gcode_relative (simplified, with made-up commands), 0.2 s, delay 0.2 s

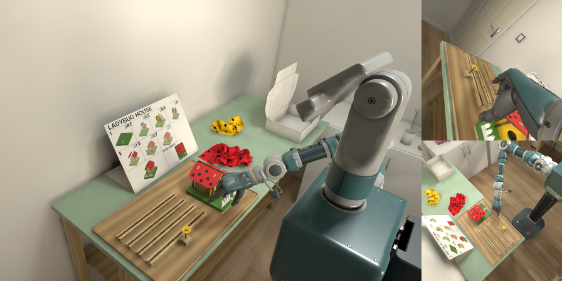R 430 -213 122, 34 17 -93, 57 75 34, 56, tips 15 -3 125, 15 94 127, 6 43 74, -10 40 66, -21 39 60. Base. Camera -3 489 903, 49 -68 -54, -78 -62 7

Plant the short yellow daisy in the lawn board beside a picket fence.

G91 G1 X1.5 Y16.9 Z1.9 A-2.7 B-2.1 C7.2 S41.8
M100 (thumb) -0.1 7.2 -0.1
M100 (index) 0.1 -6.6 1.3
M100 (middle) 0.0 0.0 -1.1
M100 (ring) 0.3 0.1 -1.4
M100 (little) 0.8 -0.1 -1.0
